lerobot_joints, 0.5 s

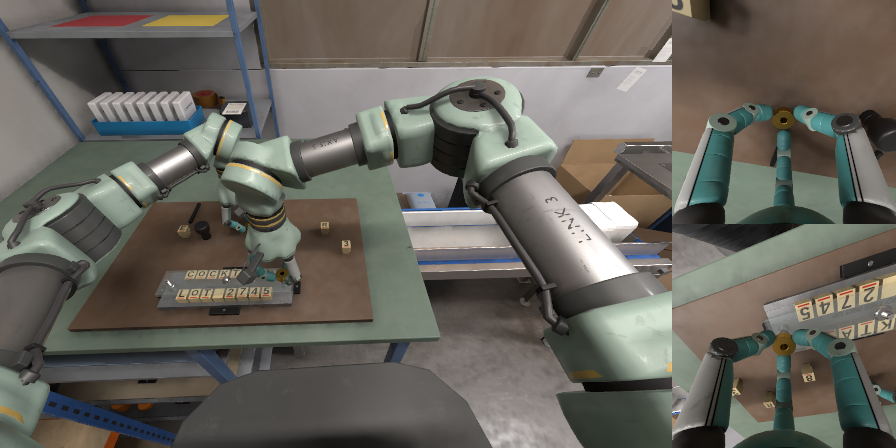R joints 102 -1 -105 94 -105 89 -156, 424 86 974, 0 -1 -100, 75 66 -1, 23, tips 0 -20 147, 18 10 147, -17 9 147. L joints 79 26 -75 69 -142 117 136, 611 193 937, 0 0 -100, -70 72 0, 30, tips 0 22 147, 20 -12 146, -20 -11 147. Torso joints 388. Base. Head -3 45. Camera 108 -3 1425, 70 -4 -71, -6 -100 0
{"right_j1.pos": 102.2, "right_j2.pos": -0.7, "right_j3.pos": -104.8, "right_j4.pos": 94.4, "right_j5.pos": -105.0, "right_j6.pos": 89.3, "right_j7.pos": -155.7, "right_grip.pos": 17, "right_thumb_x.pos": 0.0, "right_thumb_y.pos": -19.9, "right_thumb_z.pos": 146.7, "right_index_x.pos": 17.7, "right_index_y.pos": 9.7, "right_index_z.pos": 146.8, "right_middle_x.pos": -16.7, "right_middle_y.pos": 9.5, "right_middle_z.pos": 146.7, "left_j1.pos": 79.3, "left_j2.pos": 26.1, "left_j3.pos": -75.5, "left_j4.pos": 68.9, "left_j5.pos": -141.9, "left_j6.pos": 117.0, "left_j7.pos": 135.9, "left_grip.pos": 21, "left_thumb_x.pos": 0.0, "left_thumb_y.pos": 21.8, "left_thumb_z.pos": 146.9, "left_index_x.pos": 20.2, "left_index_y.pos": -11.7, "left_index_z.pos": 146.4, "left_middle_x.pos": -20.2, "left_middle_y.pos": -11.5, "left_middle_z.pos": 146.7, "t1.pos": 388.0, "forward.pos": 0.0, "left.pos": 0.0, "turn_left.pos": 0.0, "pan.pos": -3.4, "tilt.pos": 44.8}

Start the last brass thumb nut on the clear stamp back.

{"right_j1.pos": 102.0, "right_j2.pos": -0.7, "right_j3.pos": -104.9, "right_j4.pos": 94.3, "right_j5.pos": -105.1, "right_j6.pos": 89.2, "right_j7.pos": -155.8, "right_grip.pos": 6, "right_thumb_x.pos": 0.0, "right_thumb_y.pos": -16.9, "right_thumb_z.pos": 145.8, "right_index_x.pos": 12.2, "right_index_y.pos": 7.1, "right_index_z.pos": 144.6, "right_middle_x.pos": -12.9, "right_middle_y.pos": 7.5, "right_middle_z.pos": 145.1, "left_j1.pos": 78.8, "left_j2.pos": 25.9, "left_j3.pos": -75.4, "left_j4.pos": 68.5, "left_j5.pos": -142.0, "left_j6.pos": 116.4, "left_j7.pos": 135.9, "left_grip.pos": 6, "left_thumb_x.pos": 0.0, "left_thumb_y.pos": 15.4, "left_thumb_z.pos": 145.4, "left_index_x.pos": 14.2, "left_index_y.pos": -8.4, "left_index_z.pos": 144.7, "left_middle_x.pos": -14.3, "left_middle_y.pos": -7.8, "left_middle_z.pos": 145.0, "t1.pos": 387.9, "forward.pos": -0.1, "left.pos": 0.0, "turn_left.pos": 0.0, "pan.pos": -3.4, "tilt.pos": 44.8}
